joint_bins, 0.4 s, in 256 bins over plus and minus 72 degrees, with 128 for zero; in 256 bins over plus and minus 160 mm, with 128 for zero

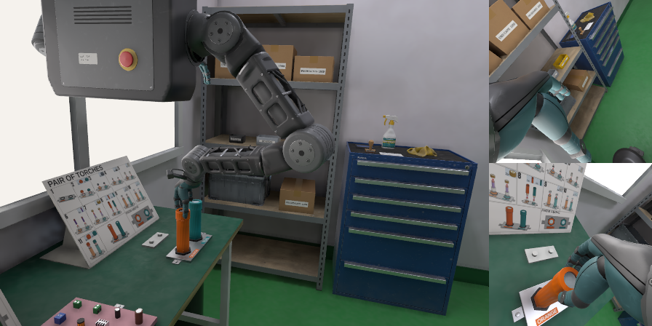R joints -10 47 -66 128 -15 -51 42, 188 -62 156, -1 0 -100, 76 65 -1, 39, tips 15 19 124, 24 72 126, 5 73 125, -10 43 56. L joints 62 -5 -6 73 19 -101 -18, 680 98 589, 0 1 -100, -82 58 0, 96, tips 15 12 123, 21 -106 124, 4 -106 125, -13 -107 122. Torso joints 555. Base. Camera -742 -505 563, 94 24 -22, 26 -97 4

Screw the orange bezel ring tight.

103 94 141 118 83 87 182 66 128 128 128 128 128 128 128 128 128 128 128 128 128 128 128 128 128 128 128 255 128 128 128 128 128 128 128 128 128 128 128 128 128 128 128 128
